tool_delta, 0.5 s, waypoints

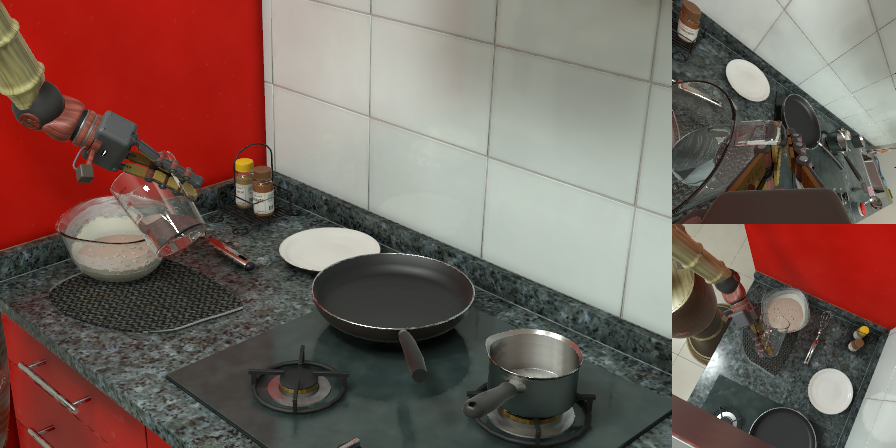R -250 664 1657, 84 53 11, 51 -71 -49, 8. Camera 898, 0 41 91, 100 0 0

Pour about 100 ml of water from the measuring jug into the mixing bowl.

R504499495498502496492
